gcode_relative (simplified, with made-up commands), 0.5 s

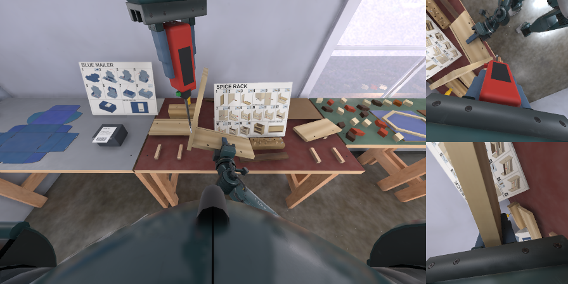R 515 -45 939, 98 0 -20, -19 26 -95, 16. L 404 65 1291, 0 0 -100, -71 70 0, 42. Base. Head 0 49. Camera 108 0 1403, 66 0 -75, 0 -100 0

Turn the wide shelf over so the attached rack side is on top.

T1 G91 G1 X7.0 Y14.3 Z0.6 A22.3 B-1.4 C-4.3 S0.4
T2 G91 G1 X0.0 Y0.0 Z0.0 A0.0 B0.0 C0.0 S31.7
